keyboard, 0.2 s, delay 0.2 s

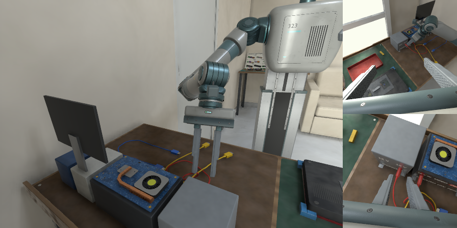R 71 302 366, -16 89 -43, -94 -1 34, 36. L 481 -6 425, -72 64 -27, -44 -12 89, 128. Base. Camera 400, -2 36 93, 100 5 0

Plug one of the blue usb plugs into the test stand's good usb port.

R> a17 f2 w16 q8
